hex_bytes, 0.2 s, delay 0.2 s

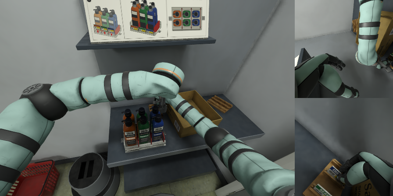R 67 561 546, -14 99 -3, -20 0 98, 0, tips 13 33 104, 18 43 105, 3 43 105. L 70 268 393, -36 61 71, -88 2 -47, 63, tips 13 -2 105, 17 -78 105, 3 -77 105. Base. Head -11 38. Camera 1438, 1 67 75, 100 -1 0

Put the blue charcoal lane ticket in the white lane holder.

7E67006AB7E989C728FE5800800800800800800800800800800800800800800800368800800800800800800800800800800800800800800
